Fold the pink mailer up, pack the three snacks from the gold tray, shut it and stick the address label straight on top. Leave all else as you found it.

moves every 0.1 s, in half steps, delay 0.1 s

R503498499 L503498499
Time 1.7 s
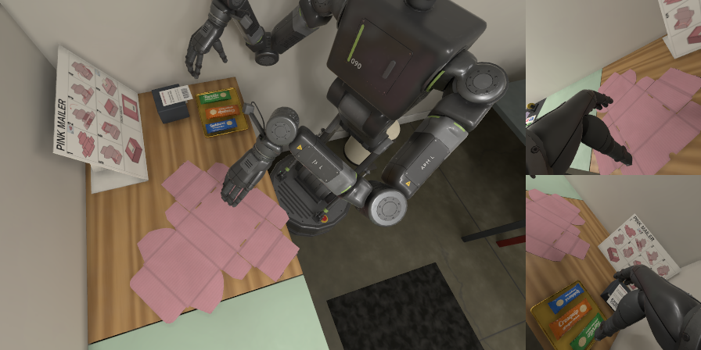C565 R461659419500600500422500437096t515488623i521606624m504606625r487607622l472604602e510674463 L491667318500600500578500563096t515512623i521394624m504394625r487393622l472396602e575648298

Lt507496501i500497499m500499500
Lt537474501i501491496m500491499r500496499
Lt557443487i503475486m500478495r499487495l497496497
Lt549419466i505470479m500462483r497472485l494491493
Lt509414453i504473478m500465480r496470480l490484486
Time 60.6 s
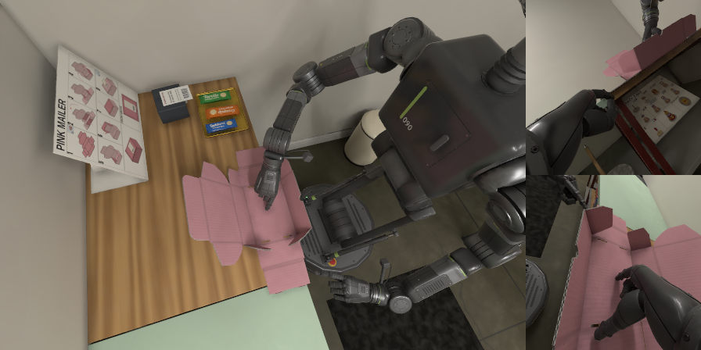C565 R514715330501600509479509403071t515488623i515604624m506544575r490540566l478539559e546670421 L562735259425564513563577489000t533422595i529390622m506460564r491462559l478462555e668681278

Ri505488503
hold
L486500508
L470500519
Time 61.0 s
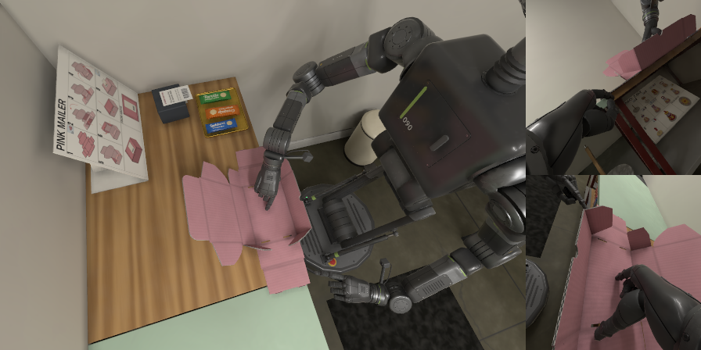C565 R514715330501600509479509403071t515488623i515604624m506544575r490540566l478539559e546670421 L561735260425564513563577489000t533422595i529390622m506460564r491462559l478462555e667681279

R506522506 L459498527
L459498527
R504524506i504487503 L459498529
L459500529
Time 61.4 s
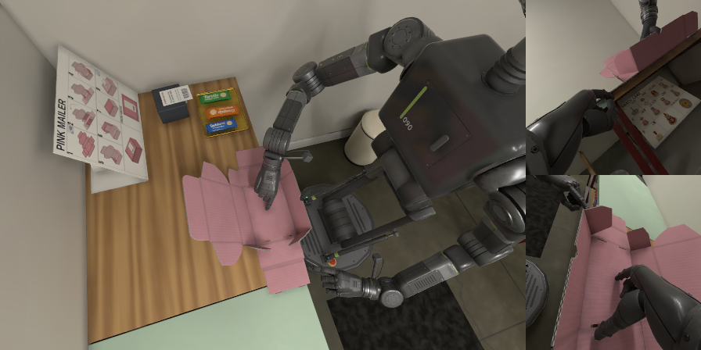C565 R514715330501600509479509403071t515488623i516603624m506544575r490540566l478539559e546670421 L554735265425564513563577489000t533422595i529390622m506460564r491462559l478462555e663684281

L470490519
Ri503487503 L486476504502502498500e510494486
R506524508 L496462482500508496500e519486451
L493452462500516494500e516480416
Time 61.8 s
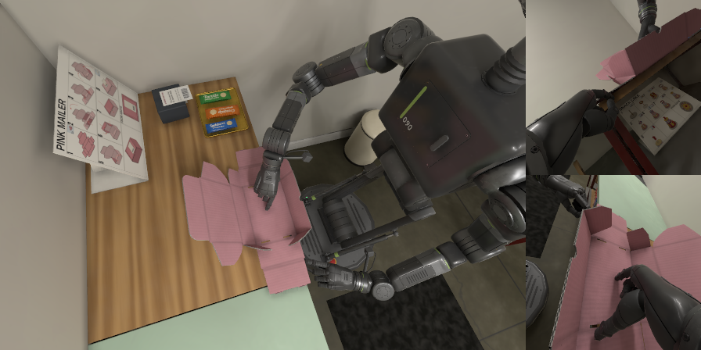C565 R514715330501600508479508403070t515488623i516602625m506544575r490540566l478539559e546670420 L549732268425565514564576488000t533422595i529391622m506460564r491462559l478462555e663683278

L489438450500524494500i499498499e509470384
L485426450498530494500e498458366
Ri503488503 L479422475498534492500i499497499
L474426505496536488500i500497499
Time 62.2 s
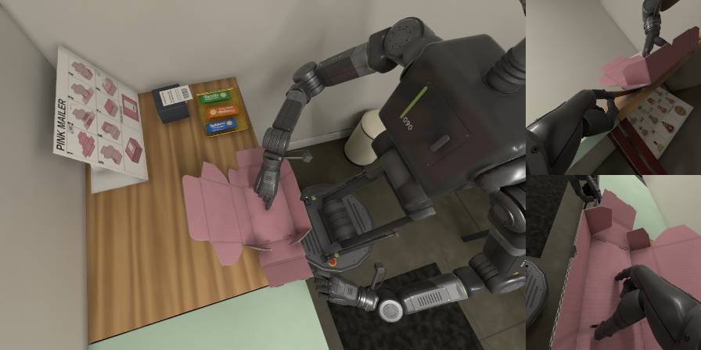C565 R514715330501600509479509403070t515488623i516602625m506544575r490540566l478539559e546670420 L548719259432568526564573475000t533422595i528391622m506460564r491462559l478462555e663675252

R506524510 L469432533494536486500
L463436547492536486500
Ri502489503 L460442561490534486500
L458450569488532484500i501498499e412448412
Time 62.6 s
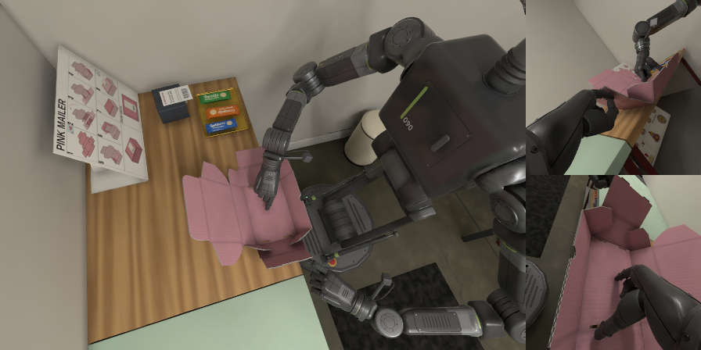C565 R514715330501600509479509403070t515488623i516602625m506544575r490540566l478539559e546670420 L542705266448576538561565455000t533422595i528390621m506460564r491462559l478462555e652664230

Ri502490502 L462462575488526484500e408454430
L468476573488518484500
L485486530496512492500
L501490466504508502500
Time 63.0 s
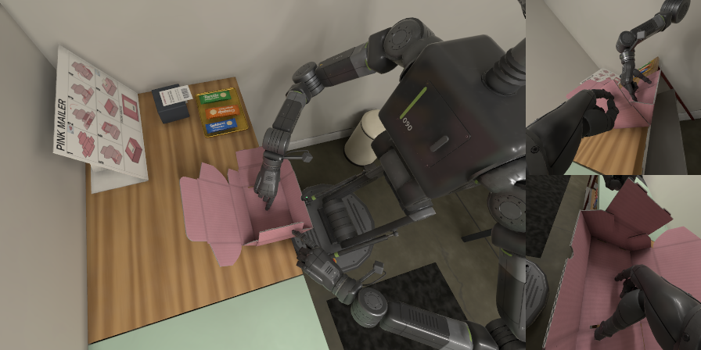C565 R514715330501600509480509402070t515488623i516602625m506544575r490540566l478539559e546670420 L535698280463584539558554439000t533422595i529390621m506460564r491462559l478462555e636657219

Ri502489503 L512492424510508508500
Ri502489503 L510492412512510510500i501499500e520508509
L504494410512514510500e502510508
L500494410512518510500e482512506
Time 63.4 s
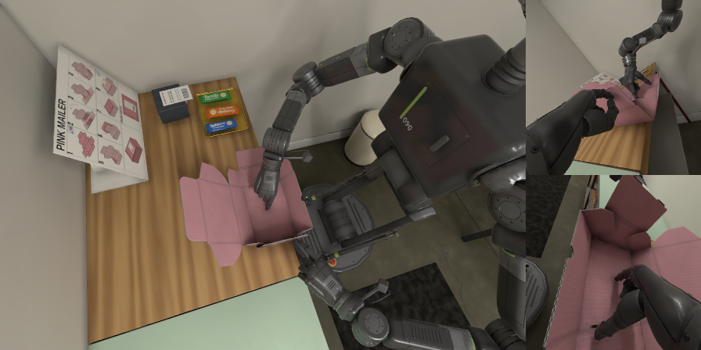C565 R514715330501600509480509402070t515488623i515602625m506544575r490540566l478539559e546670421 L538696263461579548550562439000t533422595i529389621m506460564r491462559l478462555e640658221

Ri503490502 L498492412514518510500i500501500e468512505
L498492412514518510500e456510501
L498494438510514508500
Ri503489503 L497496472
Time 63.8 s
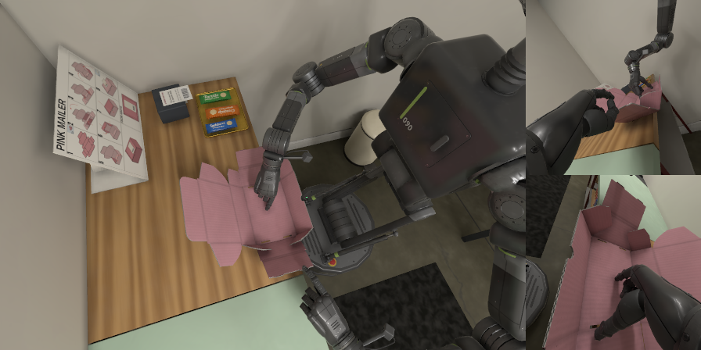C565 R514715330501600509480509402070t515488623i515601625m506544575r490540566l478539559e546670421 L538695247463571560538570440000t533422595i529390621m506460564r491462559l478462555e633660222

hold
Ri502490502
hold
hold
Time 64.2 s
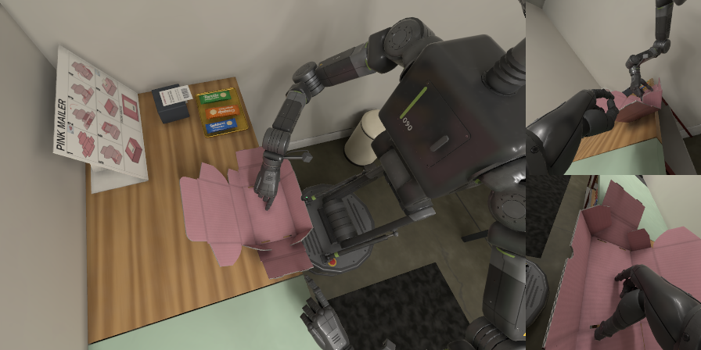C565 R514715330501600509480509402070t515488623i515602625m506544575r490540566l478539559e546670420 L538695246463571560538571440000t533422595i529390621m506460564r491462559l478462555e633661222

hold
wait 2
Lt500501502i499500501
Lt498515515i495501501m500500501
Lt493546530i492503502m500499505r500500502l500500501
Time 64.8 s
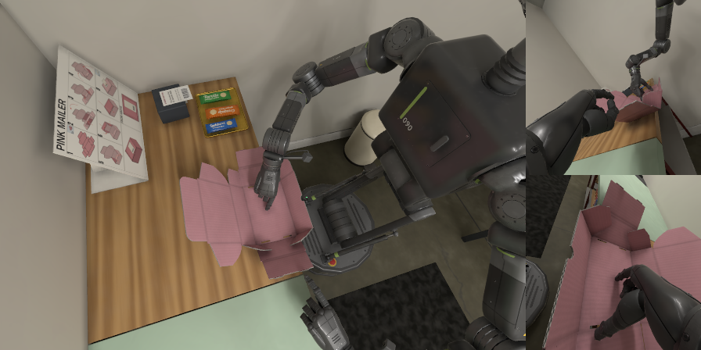C565 R514715330501600509480509402070t515488623i515602625m506544575r490540566l478539559e546670420 L538695246463571560538571440000t533426599i528390622m506460564r491462559l478462555e633661222

Ri503490503 Lt488569527i491505502m501499506r500500503
Lt487570512i493505502m501498507r500498506l501500502
Lt489543501i494502501m500498505r499498506l501499504
Lt493522496m500498504
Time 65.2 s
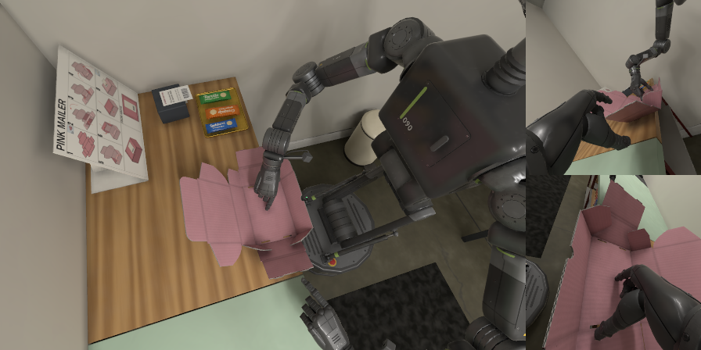C565 R514715330501600509480509402070t515488623i515602625m506544575r490540566l478539559e546670421 L538695246463571560538571440061t519502626i517395624m506458572r490461564l479462557e633661222

Lt496510498
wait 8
Ri502491502
hold
hold
hold
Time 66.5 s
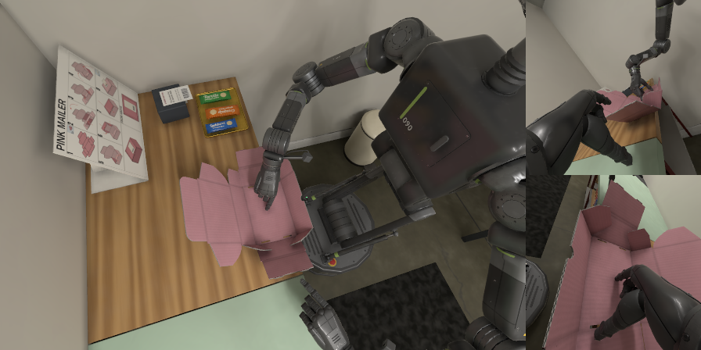C565 R514715330501600509480509402070t515488623i515602625m506544575r490540566l478539559e546670421 L538695246463571560538571440072t515512623i515394624m507457574r490460566l479461559e633661222

Ri503490502
hold
Ri503489503
hold
hold
Ri502490502
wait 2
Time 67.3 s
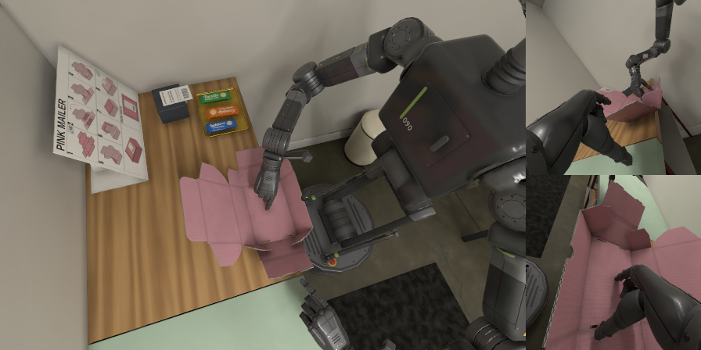C565 R514715330501600509480509402070t515488623i515602625m506544575r490540566l478539559e546670421 L538695246463571560538571440072t515512623i515394624m507457574r490460566l479461559e633661222

Ri502489503
hold
hold
Ri503490502
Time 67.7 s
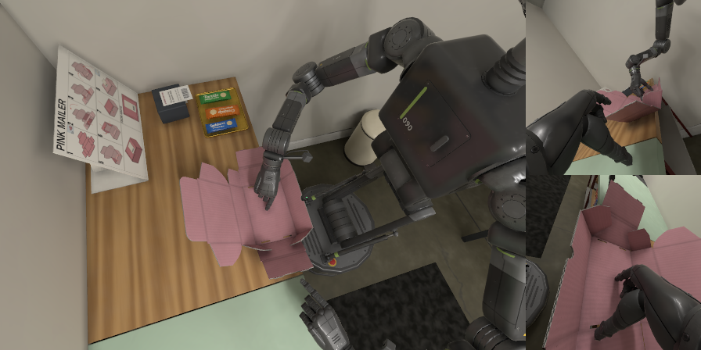C565 R514715330501600509480509402070t515488623i515601625m506544575r490540566l478539559e546670421 L538695246463571560538571440072t515512623i515394624m507457574r490460566l479461559e633661222

L494504500506496492500
Ri503491502 L486512500517486476500
Ri503490502 L480518501527478463500
Ri503489503 L478518501529476459500
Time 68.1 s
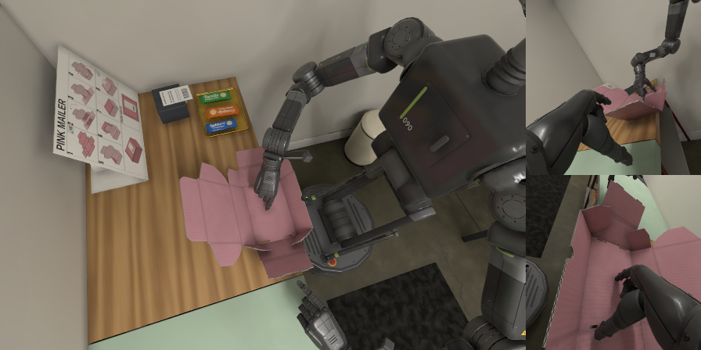C565 R514715330501600509480509402070t515488623i515602625m506544575r490540566l478539559e546670421 L536697246469568566557569455072t515512623i515394624m507457574r490460566l479461559e632662222

Ri502488503 L478516501529476459500
L476514501529476459500e496498498
Ri502490502 L476512501529476459500
L474510501527476459500
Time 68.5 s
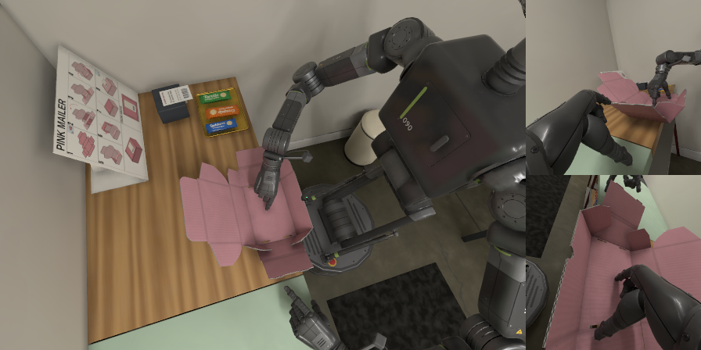C565 R514715330501600509480509402070t515488623i515601625m506544575r490540566l478539559e546670421 L532700247476562574579558477072t515512623i515394624m507457574r490460566l479461559e631662223

L472508501529476459500e496508506
Ri503489503 L470506501529476459500
Ri503490503 L468506501529476459500
Ri503489503 L466504499527476459500
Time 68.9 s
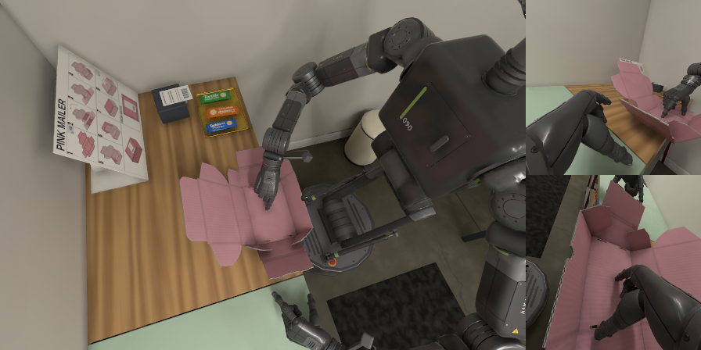C565 R514715330501600509480509402070t515488623i515602625m506544575r490540566l478539559e546670421 L526701247480552583594534502072t515512623i515394624m507457574r490460566l479461559e629662223

Ri503490502 L466504499529476459500
Ri502490502 L464502497529476457500
L464508513525478463500
L467524543515486478500
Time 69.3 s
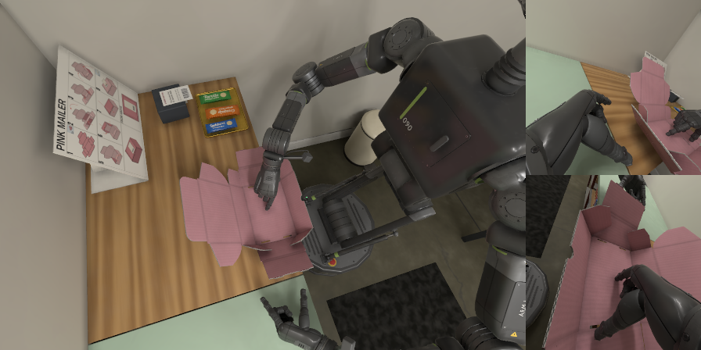C565 R514715330501600509480509402070t515488623i515601625m506544575r490540566l478539559e546670421 L519702247479540589598503522072t515512623i515394624m507457574r490460566l479461559e625660221

Ri502489503 L470532575506494488500
L470524593504500490500e470510511
Ri503490502 L466510595502506490500
L458506585502516490500
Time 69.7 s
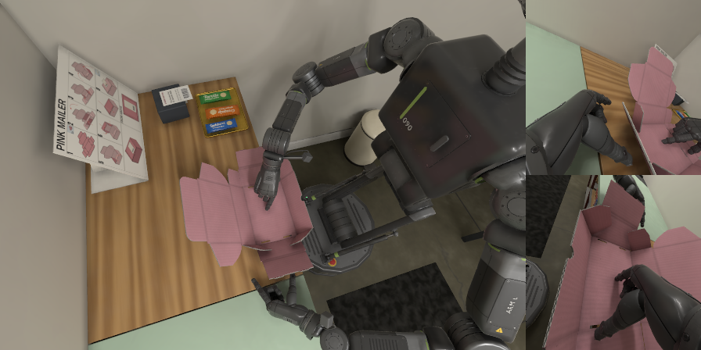C565 R514715330501600509480509402070t515488623i515602625m506544575r490540566l478539559e546670420 L513707265482538591597494522072t515512623i515394624m507457574r490460566l479461559e618663224

L452504573502524492500
Ri502489503 L446502561502528496500
Ri502488503 L453500557500526498500
L473500557500514498500
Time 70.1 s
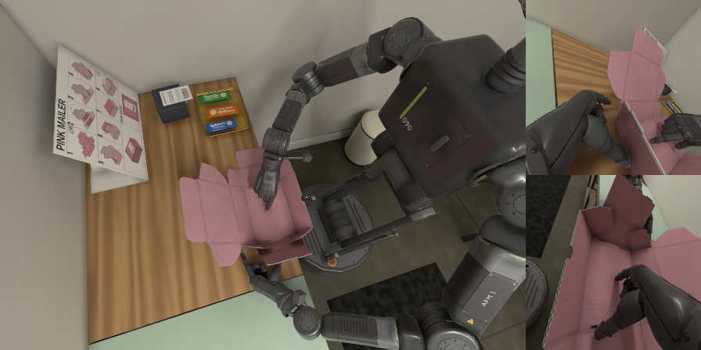C565 R514715330501600509480509402070t515488623i515601625m506544575r490540566l478539559e546670420 L504707279500537593599490504073t514513623i515394624m507457574r490460566l479461559e602665230

Ri502490502 L503500550500504496500
L537500537t502498501
L553498525502500496500e543492475
Ri502489503 L550496517504500490500
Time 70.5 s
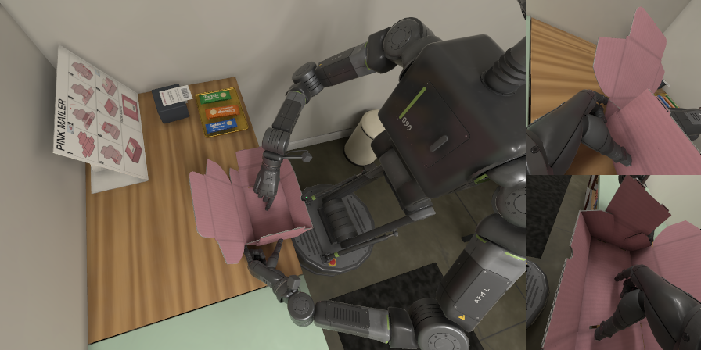C565 R514715330501600508480509402070t515488623i516601625m506544575r490540566l478539559e546670420 L509707286503537593599488502072t514512623i515393623m507457574r490460566l479461559e605665229

Ri502490502 L534492511505498480500
L514488508507498470500i500502501
L500484504511496466500t503500500i500503501
Ri502489503 L492484502511492464500
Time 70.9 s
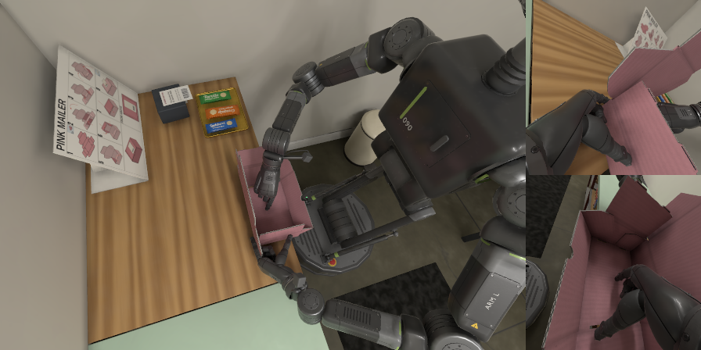C565 R514715330501600509480509402070t515488623i516601625m506544575r490540566l478539559e546670420 L513704288508529595594466502072t514513623i516394624m507457574r490460566l479461559e605660225

Ri502490503 L492484506507486466500i500503501
Ri502490502 L494486512501478472500
L498490518494472482500t504497501
Ri502491502 L501494520486472492500t505496502
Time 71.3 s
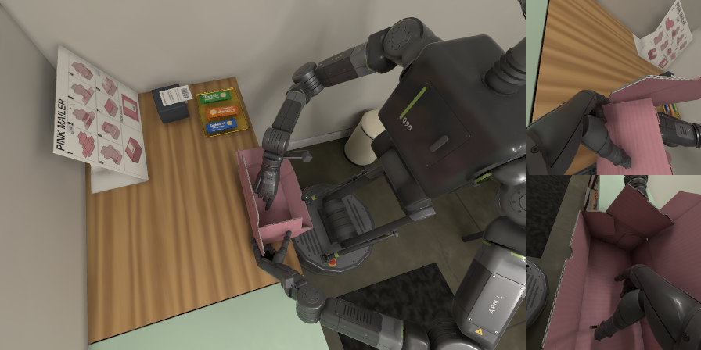C565 R514715329501600509480509402069t515488623i516600625m506544575r490540566l478539559e546670421 L512702289500528596586451514075t512516621i516396624m507457574r490460566l479461559e603653220

L503496520482476500500t506495502i499500500e473432471
L502502518482486512500t507493503e475446481
Ri502491502 L504506512485496520500e490474490
L504506508490500516500t503493502e500496498
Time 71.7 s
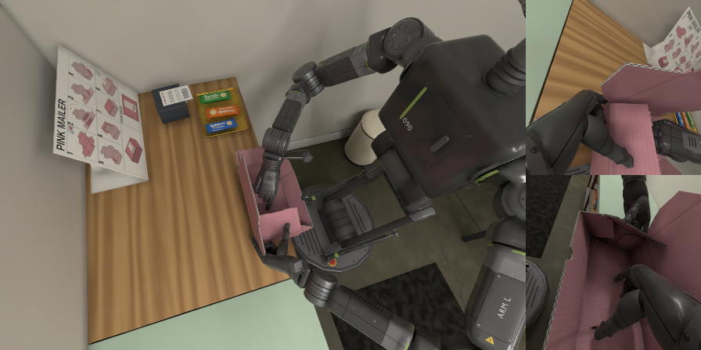C565 R514715330501600509480509402069t515488623i516600625m506544575r490540566l478539559e546670421 L512703291488539592587459528074t519514623i515393623m507457574r490460566l479461559e599643216

Lt500494502e502502500
Ri501491502 Lt497494501
Ri501491502 Lt496494502i500504502
Lt495494501i501505502
Lt494494501
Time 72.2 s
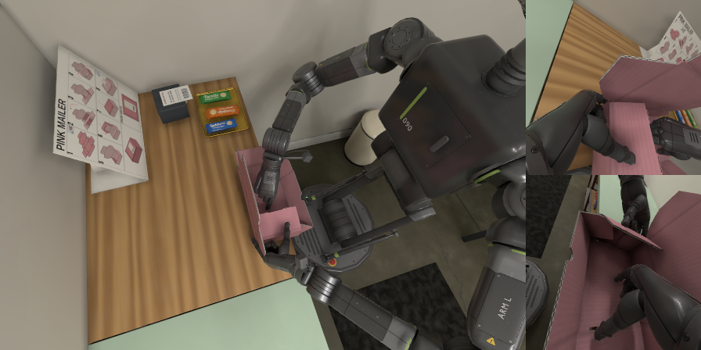C565 R514715329501600509480509402069t515488623i516600625m506544575r490540566l478539559e546670421 L513703291487539591588462529073t520513623i514393623m507457574r490460566l479461559e599642216

Ri501492502 Lt493494501i501505502
Lt493494501i501506502
Lt493494501i501506502
Lt493494501i501506502
Lt492494500
Ri502493501
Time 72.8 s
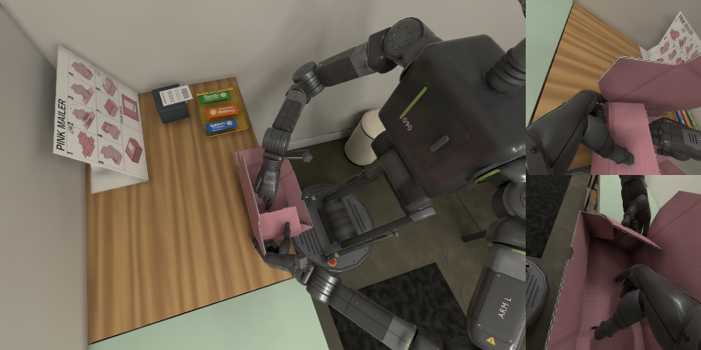C565 R514715330501600509480509402069t515488623i515600625m506544575r490540566l478539559e546670421 L513702292487539591588461529072t518512623i515394624m507457574r490460566l479461559e599642216

Lt491494501
Lt490494501
Ri501490503 Lt492493501
Lt491493501
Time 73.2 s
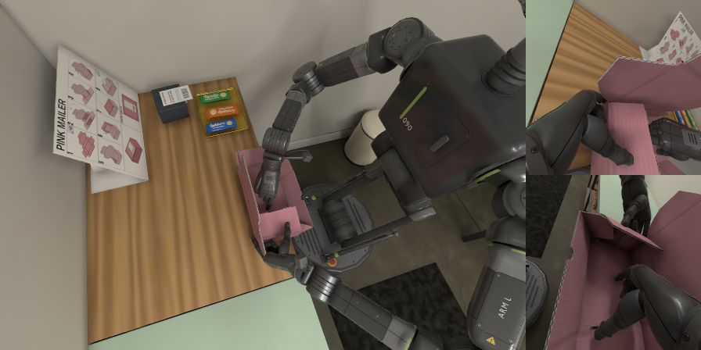C565 R514715330501600509480509402069t515488623i516601625m506544575r490540566l478539559e546670421 L513702292487539591588461529072t517513622i515395624m507457574r490460566l479461559e599642216

Ri501491502 Li500504501
Ri501493501 Lt490494500
Ri502495501
Ri502497501 Lt490494500i500504501
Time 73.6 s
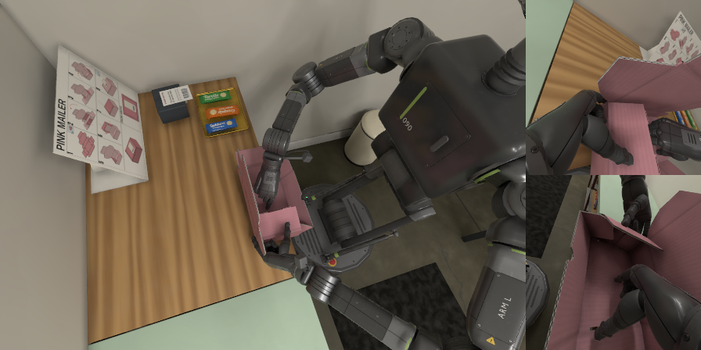C565 R514715329501600509480509402068t515488623i515598626m506544575r490540566l478539559e546670420 L513702292487539591588461529071t517512623i515396624m507457574r490460566l479461559e599642216

Ri502499500
Ri502500500 Li500506501
Ri502501500 Lt490494500i500507502
Ri501502500 Li500508502
Ri501503499 Lt490494500i501509502
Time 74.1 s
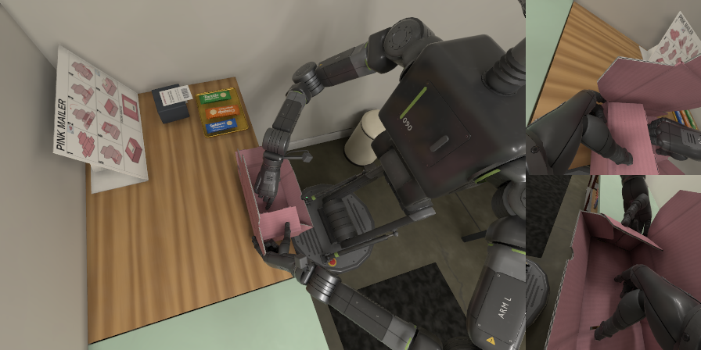C565 R514715330501600509480509402069t515488623i515600625m506544575r490540566l478539559e546670421 L513702292487539591588461529070t516512623i515397624m507457574r490460566l479461559e599642216

Ri501503499 Lt490494500i501510503
Ri501502499 Lt490494500i501511503
Ri501502499 Lt490494500i500511503
Lt491494500
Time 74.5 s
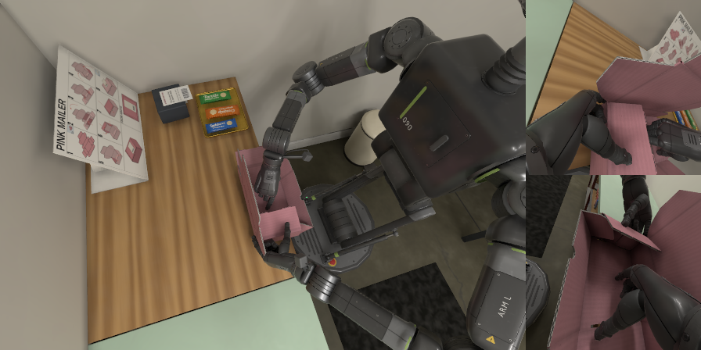C565 R514715330501600509480509402071t515488623i515603624m506544575r490540566l478539559e546670421 L512702292487539591588461529069t515512623i516398625m507457574r490460566l479461559e599642216

Ri501500500
Ri501499501 Lt492494500
Ri501498501
Ri501498501 Lt493494500
Ri501499500
Ri501498500 Lt493494500
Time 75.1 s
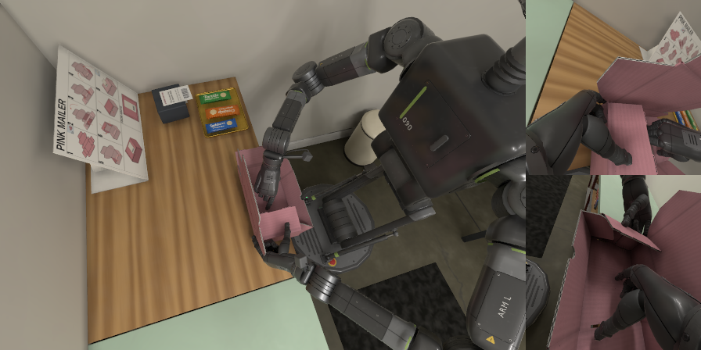C565 R514715330501600509480509402071t515488623i515603624m506544575r490540566l478539559e546670421 L512702292487539591588462529069t515512622i516398625m507457574r490460566l479461559e599642216

Lt494495500
Ri501495502 Lt495495500i499511502
Ri501493503 Lt495495501
Ri501492503 Li499510502
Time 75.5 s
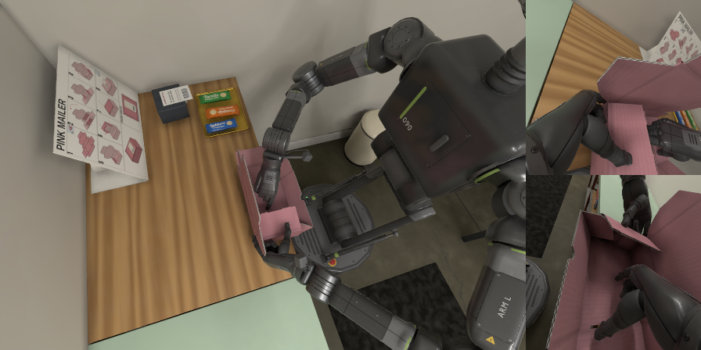C565 R514715330501600509480509402070t515488623i515602625m506544575r490540566l478539559e546670421 L512702292487539591588462529069t516512622i516399625m507457574r490460566l479461559e599642216

Ri501495501 Lt496494501
Li499509502
Ri501498500
Ri501500500
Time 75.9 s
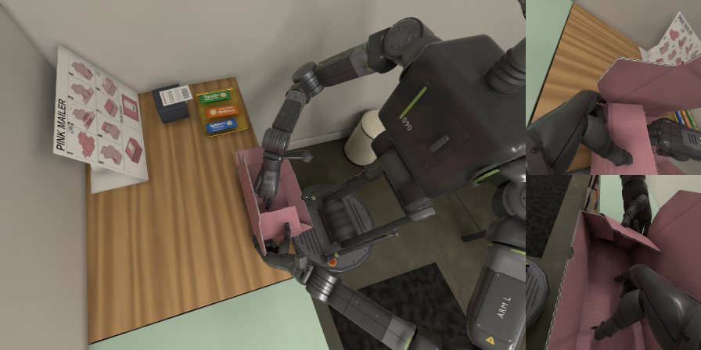C565 R514715330501600509480509402069t515488623i515599626m506544575r490540566l478539559e546670420 L512702292487539591588462529069t516511622i516399625m507457574r490460566l479461559e599642216

Ri501501499
Ri501502499
Ri501503499
Ri501504499
Ri501505498
Ri501506498
Li499510502
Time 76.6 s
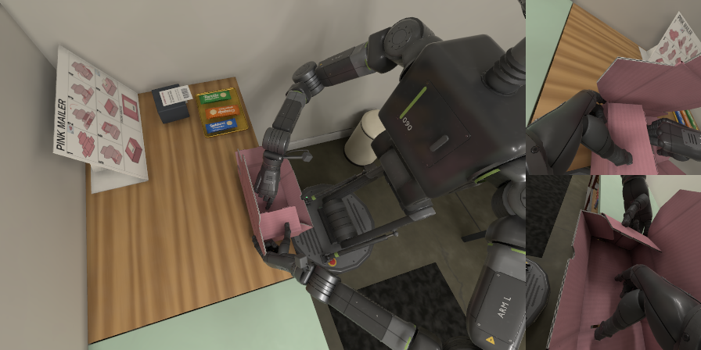C565 R514715330501600509480509402070t515488623i515602625m506544575r490540566l478539559e546670421 L512702292487539591588462529069t516511622i515399625m507457574r490460566l479461559e599642216

Ri501506498
Ri501506498
Ri501507498 Li499510502
hold
Ri501506498
Ri501506498
hold
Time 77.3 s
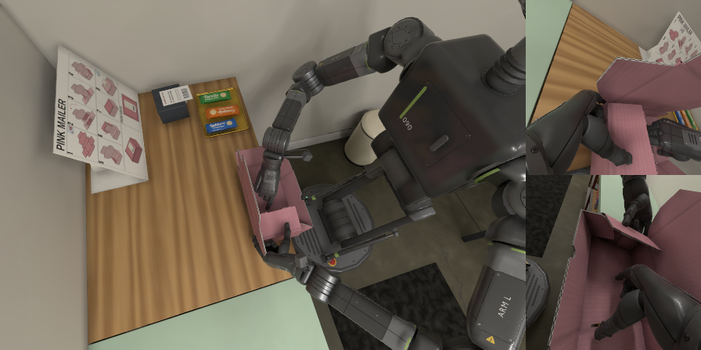C565 R514715331501600509480509402072t515488623i515605624m506544575r490540566l478539559e546670421 L512702292487539591588462529068t516511622i515399625m507457574r490460566l479461559e599642216

Ri501506498
hold
hold
hold
Ri500506497
hold
hold
Ri501507497
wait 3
Ri501508497 Li500510502
hold
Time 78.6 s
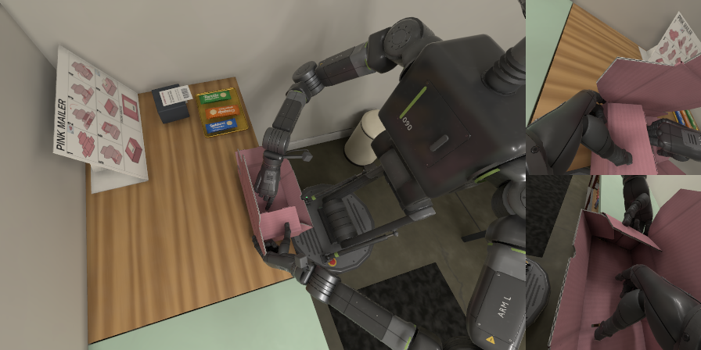C565 R514715331501600509480509402072t515488623i515605624m506544575r490540566l478539559e546670421 L512702292487539591588462529068t516511622i515399625m507457574r490460566l479461559e599642216

hold
R500476502510504498500
R500434502508508498500i501507497
R504412494498520502500i501500500
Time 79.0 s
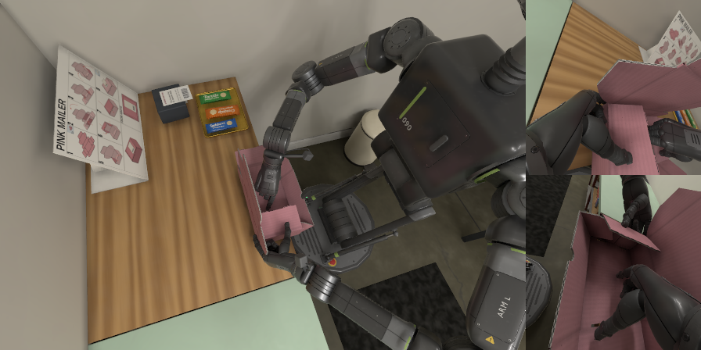C565 R514707331502599511477511403075t515488623i516611622m506544575r490540566l478539559e544668421 L512703292487539591588462529066t517511623i515403626m507457574r490460566l479461559e599642216

R516426494486532506500i499495502
R528440493478542509500
R532448493474546511500i499498501
R534450493472546513500
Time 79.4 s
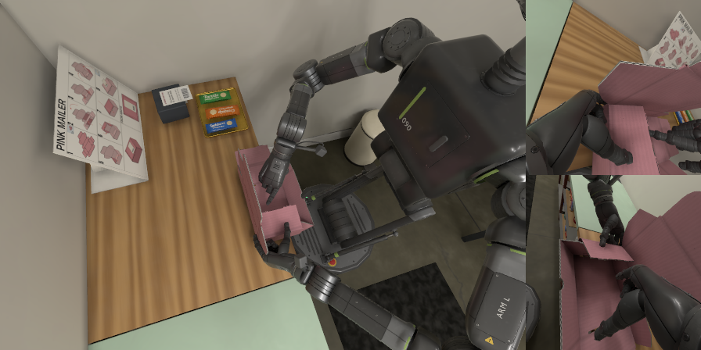C565 R519696329498600497452497412072t515488623i515606623m506544575r490540566l478539559e550671424 L512703292487539591588462529065t517510623i516404626m507457574r490460566l479461559e599643216

R536456493470546513500
R540476487468544511500
R545498477464542511500 Lt494496500
R551510471462542511500
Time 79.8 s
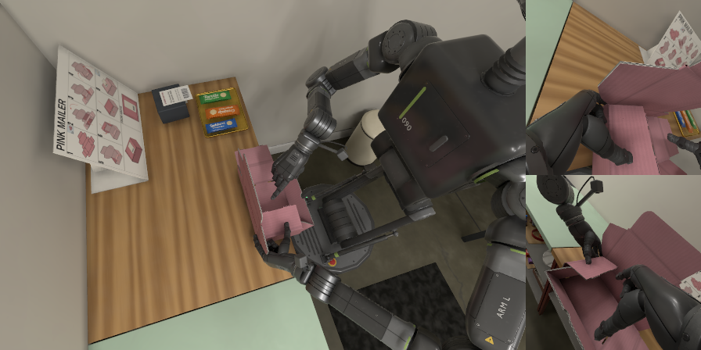C565 R526690325486596477428474436072t515488623i515606624m506544575r490540566l478539559e567681423 L512703292487539591588462529065t517510623i516404626m507457574r490460566l479461559e599642216

R551512471464538513500
R537518473471526521500
R523524475477512531500
R517528476479504535500
